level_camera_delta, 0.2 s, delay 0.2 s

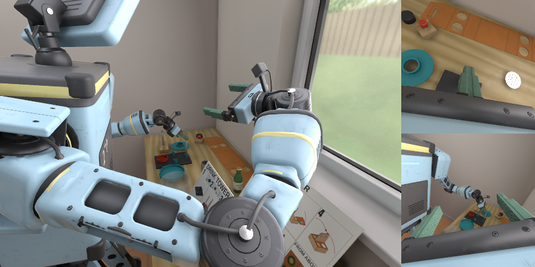R 56 144 579, -68 7 73, 65 -41 65, 110. L -93 502 1097, 62 72 30, 43 1 -90, 0. Base. Camera 641, -1 40 92, 100 1 0

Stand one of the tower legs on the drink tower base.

R502501504500500500500 L500502502499500500500 B500500500
